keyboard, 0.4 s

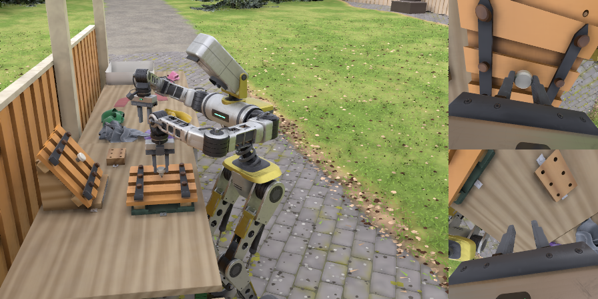R -360 625 1924, 0 100 0, -93 0 37, 34. L -245 717 1583, 0 100 0, 99 0 14, 34. Base. Camera 818, 0 37 93, 100 -1 0

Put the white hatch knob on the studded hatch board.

L> f6 e19 x33
